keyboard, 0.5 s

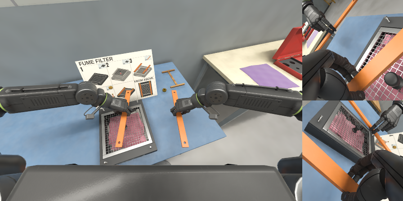R 143 464 240, 0 99 10, -100 0 0, 22, tips 11 22 104, 19 56 105, 5 57 105, -9 36 47, -18 35 43. L -137 464 240, 0 99 11, -100 0 0, 22, tips 13 -22 104, 20 -57 105, 5 -57 105, -8 -36 47, -18 -35 43. Base. Head 0 55. Camera 582, 0 82 57, 100 0 0

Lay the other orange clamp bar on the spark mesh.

R> x15 thumb 2 0 -1 L> x15 B -22 32 13.6
